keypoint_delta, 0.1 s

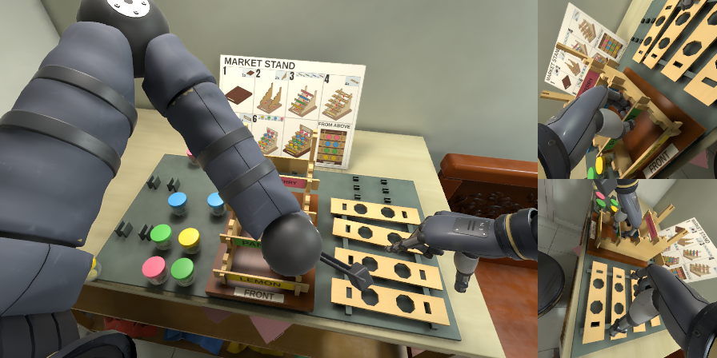R 269 436 211, 0 100 0, -80 0 60, 72, tips 15 -12 123, 15 105 124, 6 44 76, -10 40 71, -22 39 64. L 32 476 270, -25 97 8, -37 -2 -93, 9, tips 15 -37 124, 23 -63 124, 6 -58 125, -10 -43 56, -22 -42 51. Base. Head 22 46. Camera 1374, 0 72 69, 100 0 0

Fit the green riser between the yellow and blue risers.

R500500500497500503504500497t500503501i500497501m500500499r500500495l501500496 L500499500t500500500i500500500m500500500r500500500l501500500
